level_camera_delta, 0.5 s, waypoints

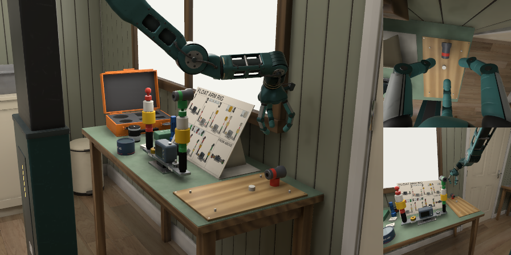R 281 422 1513, 13 99 6, 9 5 -99, 55, tips 0 -36 152, 31 18 152, -31 18 152. Base. Camera 635, 0 27 96, 100 0 0

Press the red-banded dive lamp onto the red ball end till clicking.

R500521500500500500501t500500500i500500500m500500500 B500500500
